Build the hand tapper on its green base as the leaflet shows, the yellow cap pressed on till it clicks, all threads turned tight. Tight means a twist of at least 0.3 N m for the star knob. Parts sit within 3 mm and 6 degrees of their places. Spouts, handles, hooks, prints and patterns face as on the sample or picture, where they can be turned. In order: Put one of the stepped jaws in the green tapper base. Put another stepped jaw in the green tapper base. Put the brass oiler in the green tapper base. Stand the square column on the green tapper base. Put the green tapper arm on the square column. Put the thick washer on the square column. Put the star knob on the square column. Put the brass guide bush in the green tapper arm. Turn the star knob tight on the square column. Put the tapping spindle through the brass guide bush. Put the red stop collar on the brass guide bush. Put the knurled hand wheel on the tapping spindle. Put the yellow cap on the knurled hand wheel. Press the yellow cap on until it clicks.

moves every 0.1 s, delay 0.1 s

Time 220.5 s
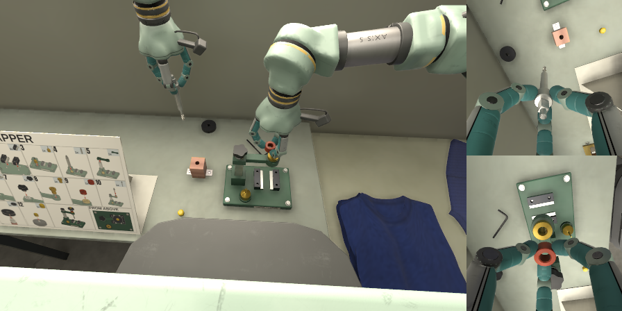C556 R524610335498600499431498428020t500483646i516509646m485509646e592537319 L465586363500600500511500401016t500516646i515491646m487493646e411513318 E503556

R508505498500500502500
R515512498501500503500
R515517498
R509518498
R503513498
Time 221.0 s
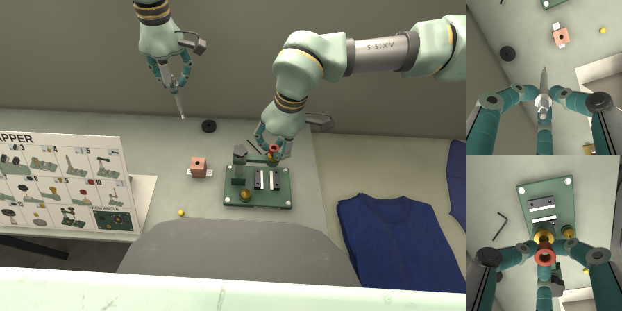C556 R528614335496600500431497428020t500483646i516509646m485509646e597541318 L465586363500600500511500401016t500516646i515491646m487493646e411513318 E503556

R500508499
R499503499
hold
Li484511490m516508492
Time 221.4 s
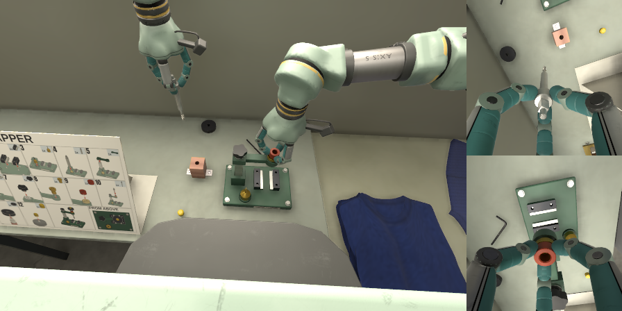C556 R528617335496600500431497428020t500483646i516509646m485509646e597543318 L465586363500600500511500401016t500516646i515491646m487493646e411513318 E503556

hold
hold
Rt500505498i493496497m507496497
Rt500499500i500499500m501500500
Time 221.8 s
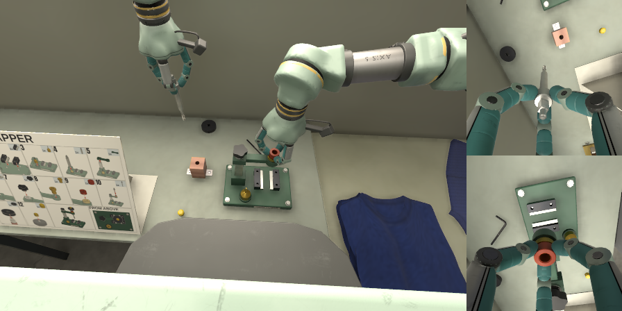C556 R528617334496600500431497428020t500483646i516510646m484509647e597543318 L465586363500600500511500401016t500516646i515491646m487492647e411513318 E503556

Rt500498500i501501500m499501500
Rt500497500i502501500m498501500
Rt500497500i503502500m497502500
Rt500493500i507504500m493504500
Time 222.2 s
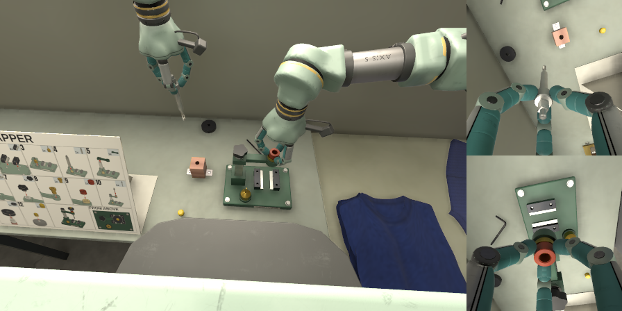C556 R528617334496600500431497428026t500480646i518511646m482510647e597543318 L465586363500600500511500401016t500516646i515491646m487492647e411513318 E503556

Ri505503500m494503500
Rt500495500
hold
hold
hold
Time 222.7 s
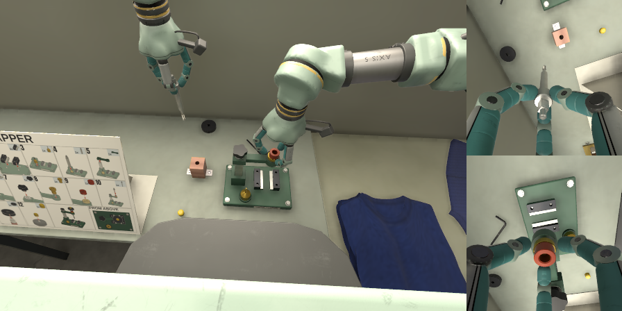C556 R528617334496600500431497428038t500473647i523514646m476513647e597543318 L465586363500600500511500401016t500516646i515491646m487492647e411513318 E503556

hold
R500487499 L508494493500505500500
R502478497500499500500m501500500 L517491487500511500500
R512479487500493500500t500504499i495497499m506497498 L531489478500516499500m516510491
R525493474501486499500t500502500i498499500m502499500 L541491471500517499500
R537511462501481499500t500504499i495497498m505497498 L549493466500518499500
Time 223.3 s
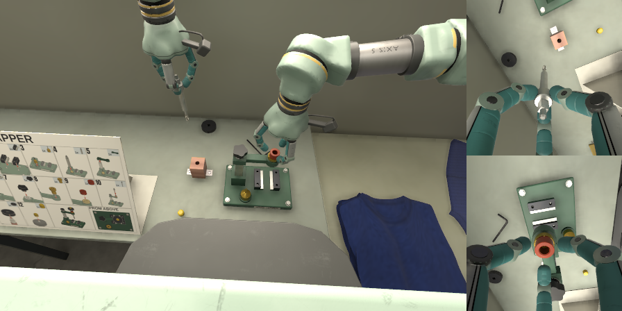C556 R530612333496600500433497425034t500475646i522513646m479512646e601539315 L471584358501600500499500400016t500516646i515491646m487493647e415511318 E503556

R542524457501478499500t500500501i501500501m499501501 L553494464500517500500
R543532456500478499500 L554495464500517500500
R543536456500478499500i502501501m498501501 L553495464500517500500
R542536456500478499500 L551495465500517499500
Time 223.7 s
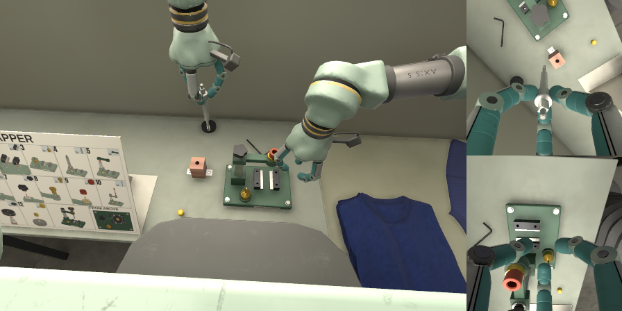C556 R543620319497600500454499411033t500475647i521512647m479512647e613543307 L488582347501600500479501402016t500516646i515491646m487493647e425509321 E503556

R540535456501478499500 L550495464500518499500
R535531460501478499500 L550496464500518499500
R529526466500479498500 L549497464500518499500
R521518475500482498500 L544499469500517499500
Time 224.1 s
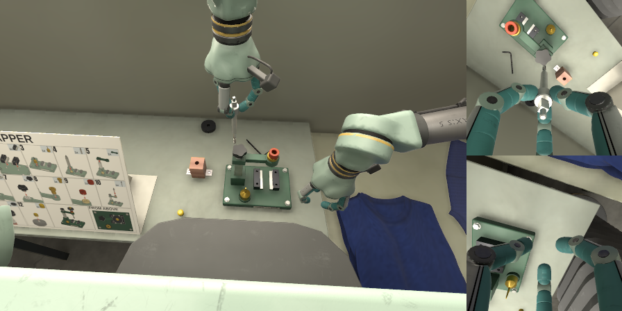C556 R556632306498600500478500403034t500475647i522512647m479512647e623549297 L505581336501600500459501409016t500516646i515491646m487493647e438507323 E503556

R514512483500486499500 L536502474500516499500
L524504482500514499500
R502502496500496500500 L514505488500511499500
L506503494500507499500
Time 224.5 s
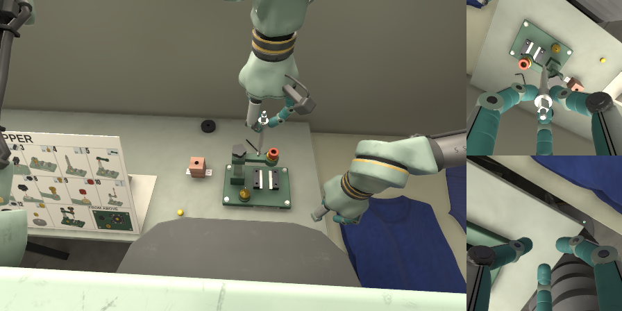C556 R561636301499600500493500400034t500475647i522512647m479512647e625550294 L517582328502600500443501418016t500516646i515491646m487493647e447508324 E503556

hold
hold
R499498499
hold
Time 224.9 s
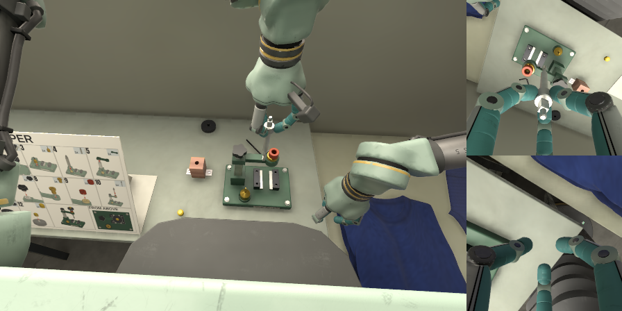C556 R561636300499600500493500400034t500475647i522512647m479512647e626550294 L519583327503600500440501420016t500516646i515491646m487493647e448508324 E503556

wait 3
R498499500 L497499499
L496499499
hold
R498499499
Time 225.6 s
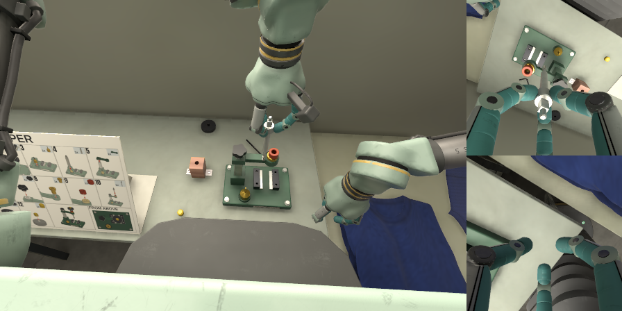C556 R561636301499600500493500400034t500475647i522512647m479512647e626550294 L518583327503600500440501420016t500516646i515491646m487493647e448508324 E503556

hold
hold
hold
L505499503501501501500
L511500508
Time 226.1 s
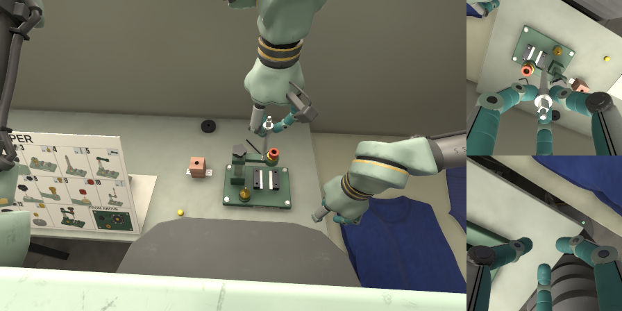C556 R561636301499600500493500400034t500475647i522512647m479512647e626550295 L518583327502600500440501420016t500516646i515491646m487493647e448508324 E503556

L516501512
L517501513500501501500
L517501514500501502500
L516501513
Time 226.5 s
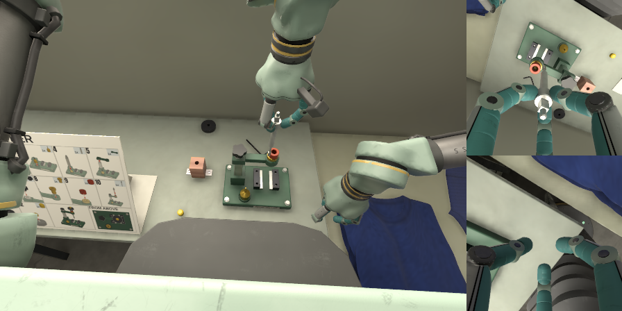C556 R561636301499600500493500400034t500475647i522512647m479512647e626551294 L524584332501600500439500421016t500516646i515491646m487493647e455510324 E503556

L511503509501501501500
L505506504t501486493m517509490
L500509500
L498512499
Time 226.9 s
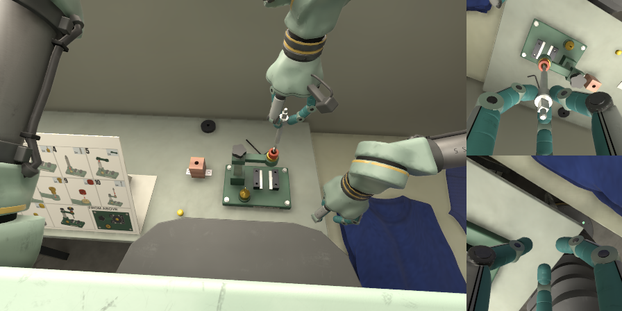C556 R561636301499600500493500400034t500475647i522512647m479512647e625550295 L527586335500600501438500422016t500516646i515492646m487493647e459511325 E503556

L498515499
L499517499
L499517499
L499516498
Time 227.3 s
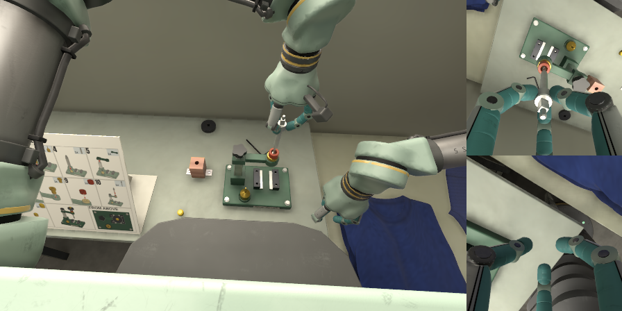C556 R561636301499600500493500400034t500475647i522512647m479512647e626551295 L527592335500600501438500422016t500516646i515492646m487493647e459515326 E503556

L499513498
L498510498
L498508499
L498508499
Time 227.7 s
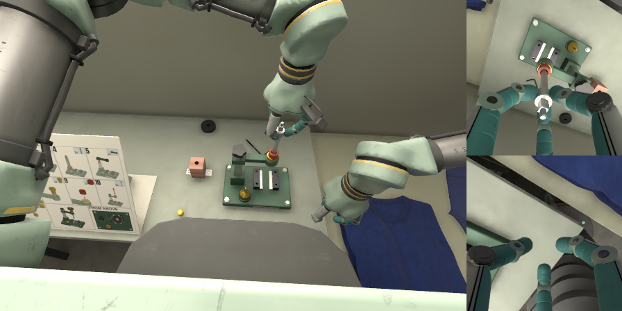C556 R561636301499600500493500400034t500475647i522512647m479512647e625550295 L527596335500600501438500422016t500516646i515492646m487493647e460517327 E503556

L499508499
L499508499
L499507499
L498505499
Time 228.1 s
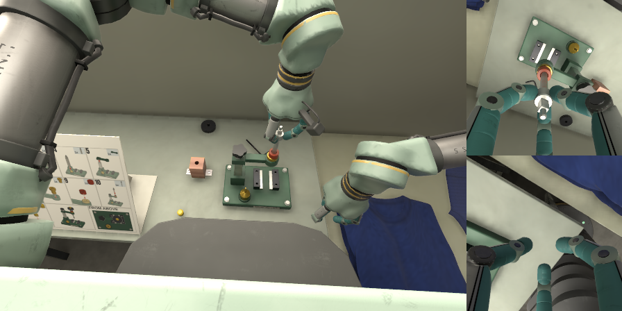C556 R561636301499600500493500400034t500475647i522512647m479512647e625550295 L527599335500600501438500422016t500516646i515492646m487493647e460519328 E503556

L498504498
L499504498
hold
hold
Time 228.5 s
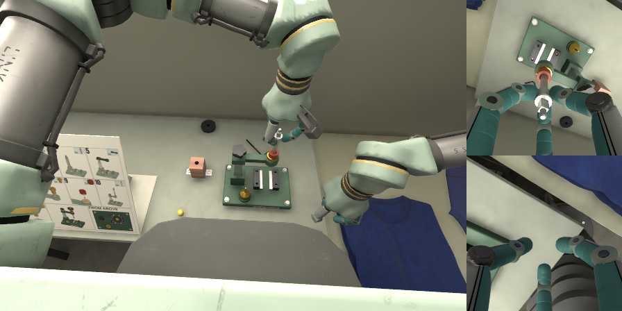C556 R561636301499600500493500400034t500475647i522512647m479512647e626550295 L527601335500600501438500422016t500516646i515492646m487493647e460521328 E503556

L499499499
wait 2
L498501499
L498503499
L498508499
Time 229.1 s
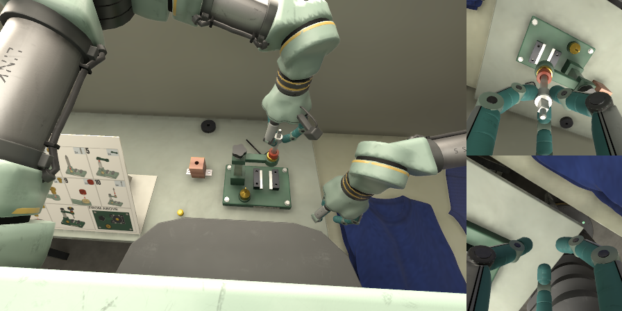C556 R561636301499600500493500400034t500475647i522512647m479512647e625550295 L527602335500600501438500422016t500516646i515492646m487493647e460521328 E503556

L499512498
L499519498
L499523499
L498522499
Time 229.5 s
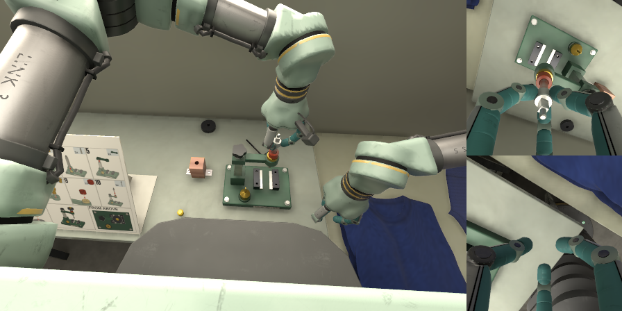C556 R561636301499600500493500400034t500475647i522512647m479512647e625550295 L527608335500600501438500422016t500516646i515492646m487493647e461525329 E503556

L498516499
L498510499
L499506499
L499503499
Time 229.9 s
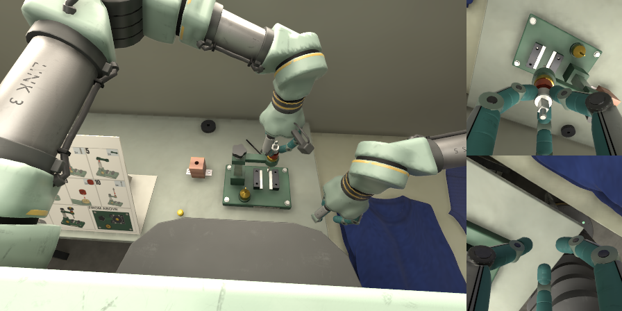C556 R561636301499600500493500400034t500475647i522512647m479512647e625550294 L527613335500600501438500422016t500516646i515492646m487493647e461528330 E503556

L499502499t501490495i488508493m512507493
Lt500496498i496503498m504503498
Lt500501500i501500500m499500500
Lt500502500i502499500m498499500
Lt500503500i503498500m497498500
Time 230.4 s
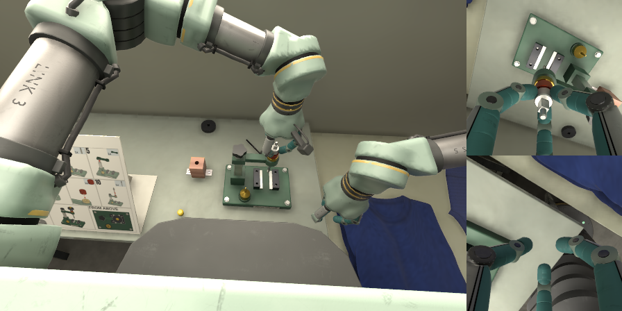C556 R561636301499600500493500400034t500475647i522512647m479512647e626551295 L527613335500600501438501422019t500518646i516491646m486492647e461528330 E503556

Lt500504500i503498500m497498500
Lt500507500i505497500m493496500
Lt500505500i503498500
Lm496497500
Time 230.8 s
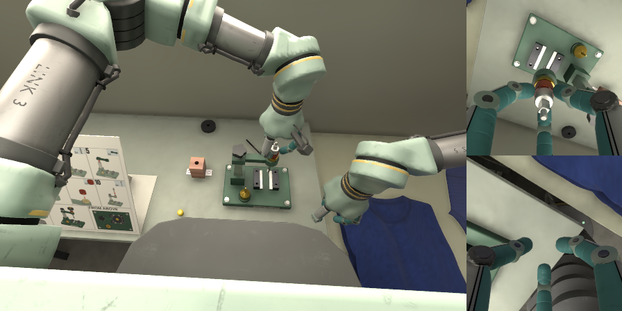C556 R561636301499600500493500400034t500475647i522512647m479512647e625551294 L527614335500600501438500422029t500523646i520489646m481490647e461529330 E503556

hold
hold
hold
L499488499t500509501i508495501m492496500
L497478501t500517501i515491501m485492500
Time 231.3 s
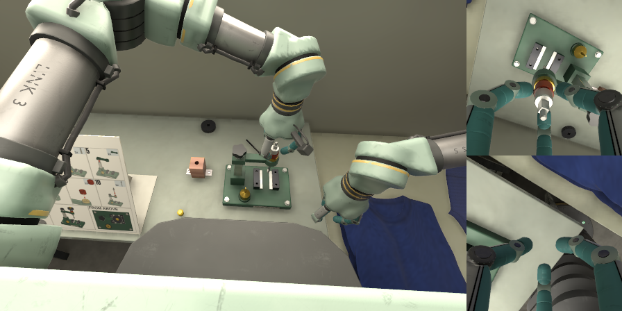C556 R561636301499600500493500400034t500475647i522512647m479512647e625551295 L527613335500600501438500422036t500526646i522487646m477487647e461528330 E503556

L487471512t500518500i516491500m484491500
L476474526500499500500
L465486539501495500500
L461499545501490500500
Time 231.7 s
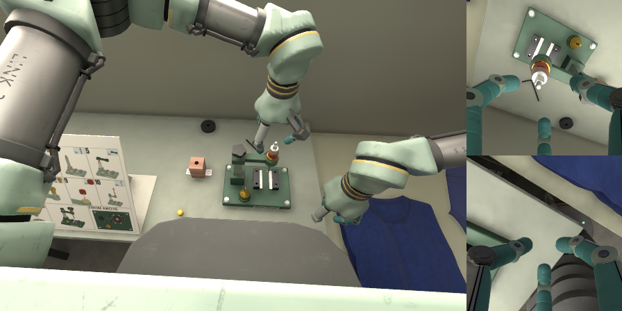C556 R561636301499600500493500400034t500475647i522512647m479512647e625551295 L521605342500600501439501421071t500544647i538479647m462478647e455523330 E503556

L459514546502486499500i501499500
L461523545502484499500
L463529543503484499500
L464532541503484500500
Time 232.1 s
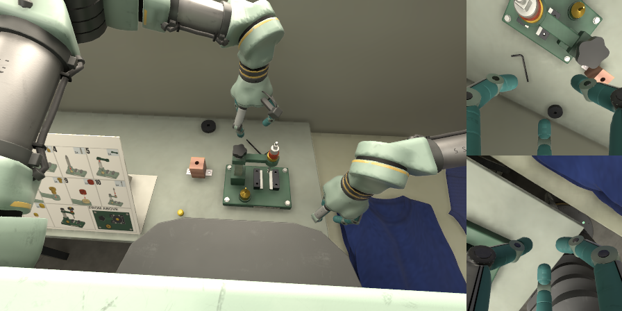C556 R561636301499600500493500400034t500475647i522512647m479512647e626550294 L508612358500600503453503412072t500544647i538478646m461478647e446529331 E503556

L465534540503485500500
L465535539503485499500
L465536539503485499500
L464536539503484499500
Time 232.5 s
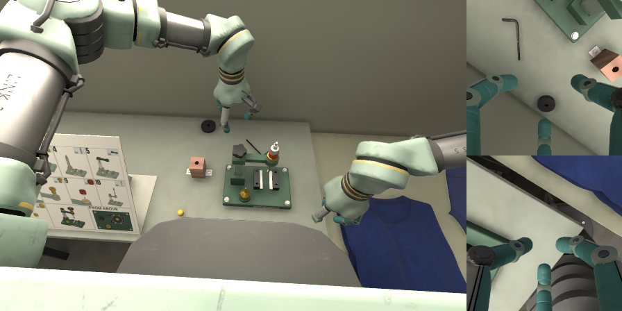C556 R561636301499600500493500400034t500475647i522512647m479512647e626551294 L497624371500600506470505405072t500544647i538478646m461478647e441538333 E503556

L464536540503484499500
L465536539503484498500
L466536539503485498500
L467536538503485498500
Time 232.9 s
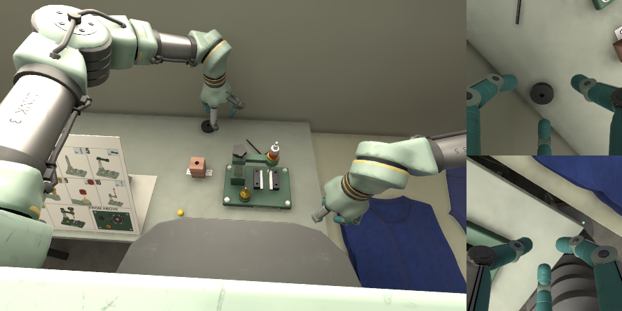C556 R561636301499600500493500400034t500475647i522512647m479512647e626550294 L486636385501600508488508401072t500544647i538478646m461478647e440550333 E503556

L471534532503485499500
L477531525503485499500
L485524515503487499500
L491517508502489499500
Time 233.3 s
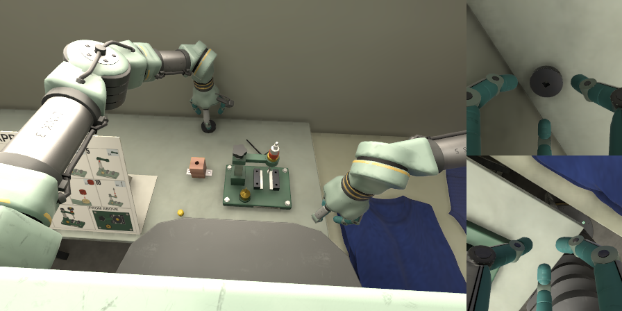C556 R561636300499600500493500400034t500475647i522512647m479512647e626550294 L477647395500599511505511401072t500544647i538478646m461478647e443561333 E503556

L496508502
L498503499501497499500
hold
hold
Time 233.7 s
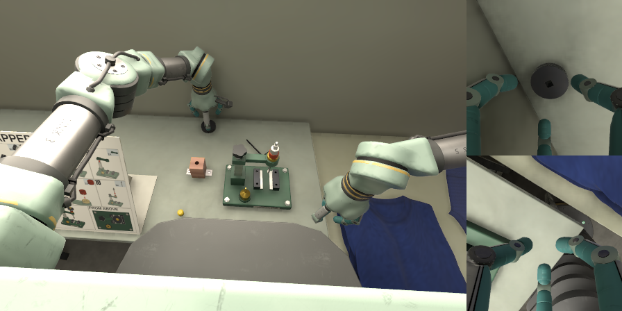C556 R561636300499600500493500400034t500475647i522512647m479512647e626550294 L477650396501599512511512401072t500544647i538478646m461478647e443563333 E503556

hold
L499498498
hold
L500497497
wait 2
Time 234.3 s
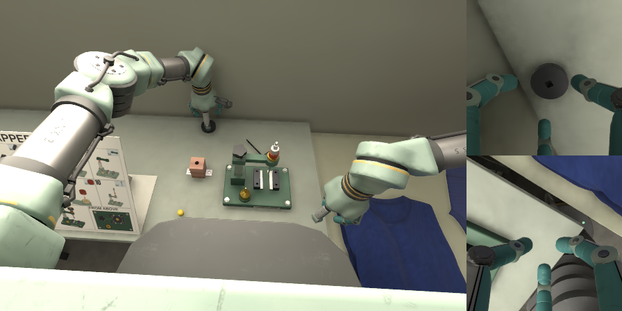C556 R561636301499600500493500400034t500475647i522512647m479512647e626551294 L477650396501599512511512401072t500544647i538478646m461478647e443563333 E503556

hold
L498510497
L498520496
L498525495499500500500
L498520496
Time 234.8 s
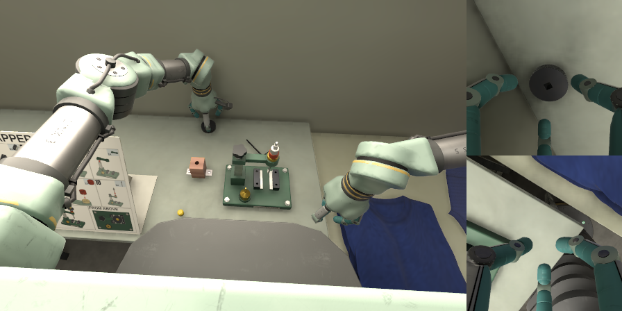C556 R561636301499600500493500400034t500475647i522512647m479512647e626551294 L477654396501599512511512401072t500544647i538478646m461478647e445567332 E503556

L498511497
L499504497
hold
Lt500496500i496502500m504502500
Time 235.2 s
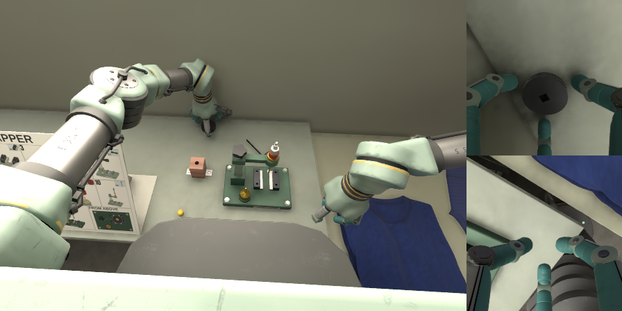C556 R561636301499600500493500400034t500475647i522512647m479512647e626551294 L477658396501599511511511401072t500544647i538478646m461478647e446570331 E503556

Lt500495500m505502500
Lt500495500i496502500m505502500
Lt500495500i496503500m505503500
Lt500495500i496503500m505503500
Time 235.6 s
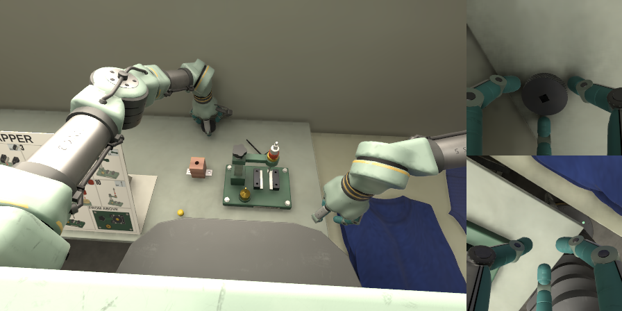C556 R561636301499600500493500400034t500475647i522512647m479512647e626551294 L477658396501599511511511401062t500539647i534480647m466480647e447570331 E503556

Lt500495500i496503500m505503500
Lt500495500i496502500m505503500
Lt500501500i496502500m500501500
Lt500497499i497501499m504502498
Lt500492497i490505497m511506496
Lt500485495i484509494m518510493
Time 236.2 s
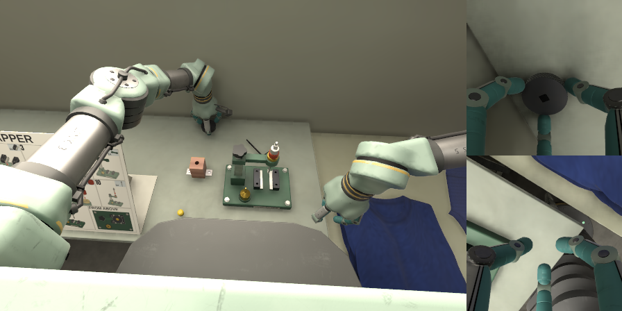C556 R561636301499600500493500400034t500475647i522512647m479512647e626551294 L477658396501599511511511401054t500536647i530483647m470482647e446570331 E503556

Lt500484495i482510493m519511493
Lt500485496
Li487508496
Li486509495
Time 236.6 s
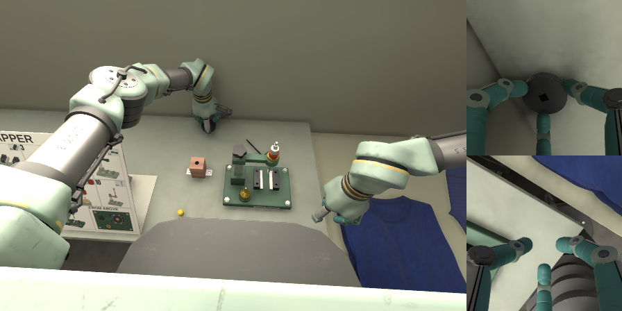C556 R561636301499600500493500400034t500475647i522512647m479512647e626551295 L477658396501599512511512401046t500533646i526484645m475484645e446569332 E503556

hold
hold
Lt500488496i488508495m512509495
Lt500496499i496503499m503503499
Lt500505500i506498501m493498501
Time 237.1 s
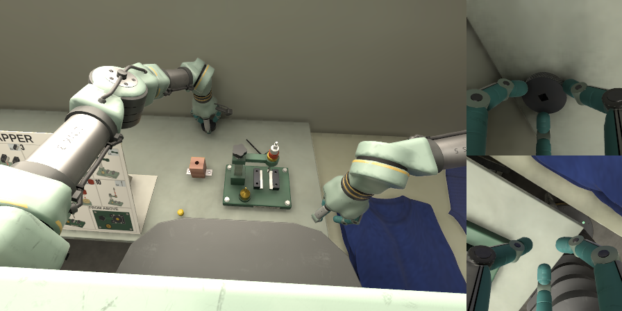C556 R561636301499600500493500400034t500475647i522512647m479512647e626551295 L477658396500599512511512401047t500533646i526484645m475484645e446569332 E503556

Lt500508500i510496501m490495501
Lt500508500i511495501m488494501
Li510495501m490495501
Lt500501501i503498501m496498501
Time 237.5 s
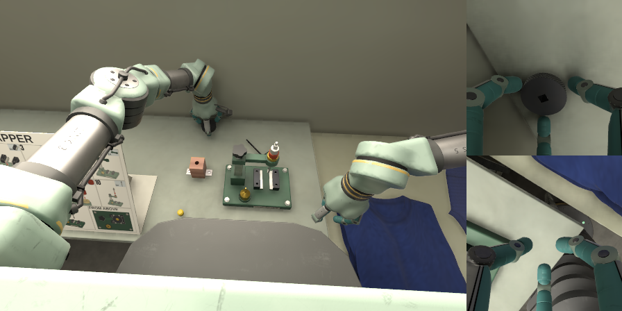C556 R561636301499600500493500400034t500475647i522512647m479512647e626550294 L477659396500599511511511401067t500542646i536480646m464479646e447570331 E503556

Lm500500501
L499498498t500499500i498501500
L499500498499501500500
L499501498497502500500
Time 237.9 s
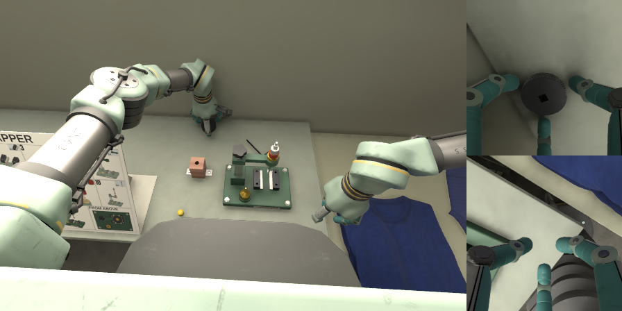C556 R561636301499600500493500400034t500475647i522512647m479512647e626550294 L477658396501599511511511401067t500541647i536479647m464479647e447570331 E503556

L499502498497502500500
L499502498497502501500
L500503496497502500500
hold
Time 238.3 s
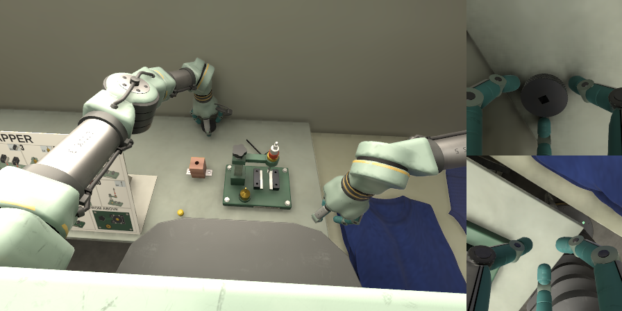C556 R561636301499600500493500400034t500475647i522512647m479512647e626551294 L477659396500600507508507401066t500541646i536479647m464479647e453573330 E503556

L499502496499501500500
hold
L499501497t500502501
Lt500496501i495502500m505503500
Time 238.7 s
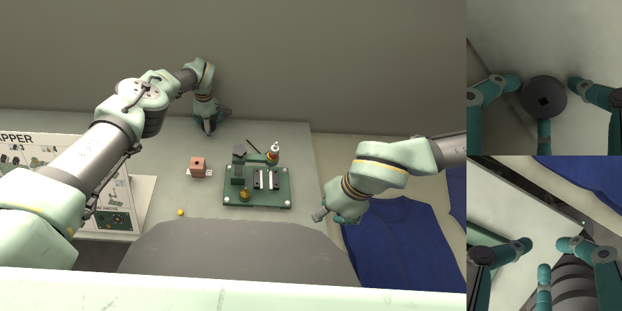C556 R561636301499600500493500400034t500475647i522512647m479512647e626551294 L477659396500600505507505400066t500540646i536479647m464479647e456575330 E503556

hold
Li495503500m505503500
Lt500495500i495503500m505503500
Lt500494500i495503500m501500500
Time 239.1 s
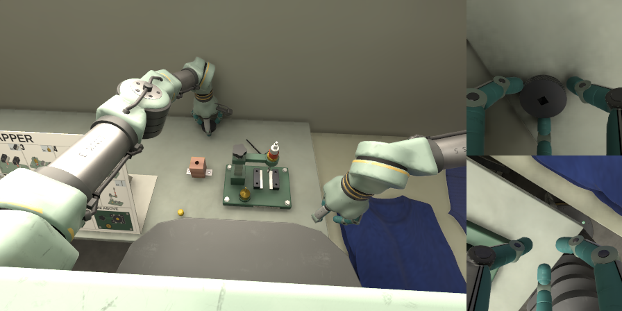C556 R561636301499600500493500400034t500475647i522512647m479512647e626551295 L477659396500600505507505400058t500538647i532482647m468482647e456575330 E503556

Li500500499
Lt500494499m500500499
Lt500494499
Lt500497500
Lt500495499i492504499m508505498
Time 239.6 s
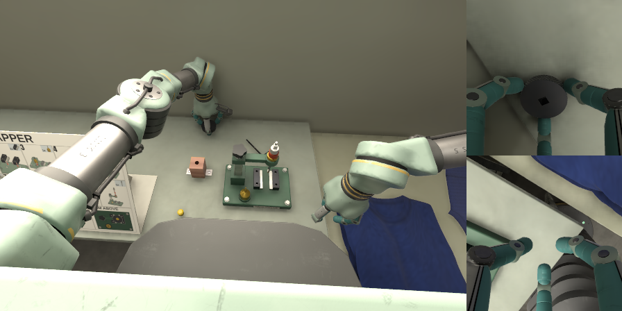C556 R561636301499600500493500400034t500475647i522512647m479512647e626551295 L477659396500600505507505400055t500534647i531482646m468482647e456575330 E503556

Lt500490497i486508496m516509495
Lt500485495i481511494m521511493
Lt500485495m520510493
Li482509494
hold
